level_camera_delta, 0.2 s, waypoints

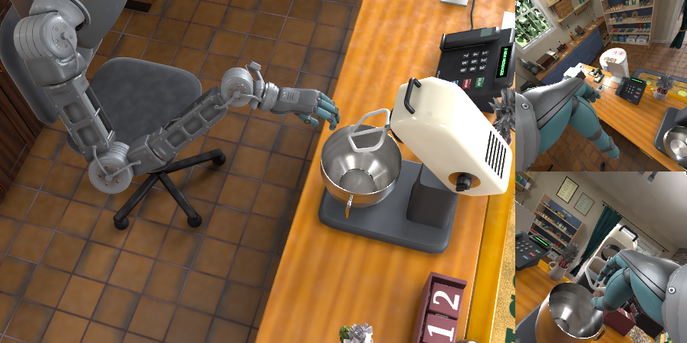R 76 1270 834, 53 84 -11, 83 -54 -15, 36, tips 15 21 124, 21 72 126, 3 73 125, -12 73 122. L 120 929 1109, -1 97 -24, -75 -17 -64, 96, tips 15 12 123, 21 -106 124, 4 -106 125, -13 -107 122. Camera 1593, -5 87 48, 100 6 0

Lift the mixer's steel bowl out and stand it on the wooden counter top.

R498549501501498502500t500500501i500501500m500500500r500500500 L500500500
